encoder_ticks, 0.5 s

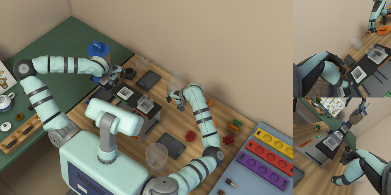R joints 77 31 -36 86 108 -98 9, 558 1 207, 0 0 -100, 19 98 0, 46, tips 13 10 104, 18 67 105, 3 70 105. L joints -3 126 32 127 110 -63 75, 458 262 310, 1 -1 -100, -100 7 -1, 47, tips 12 -10 105, 18 -69 106, 3 -69 105. Torso joints 166. Base. Camera -250 -419 1478, 48 35 -80, 58 -81 -1
2923,2399,1639,3023,3277,938,2147,46,13,10,104,18,67,105,3,70,105,2011,3483,2413,3495,3299,1335,2898,47,12,-10,105,18,-69,106,3,-69,105,166,0,0,2048

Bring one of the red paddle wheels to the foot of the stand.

2789,2526,1711,3009,3278,976,2019,43,13,11,104,18,67,105,3,68,105,2011,3483,2413,3494,3299,1334,2898,47,13,-10,105,18,-69,106,3,-68,105,166,0,0,2048
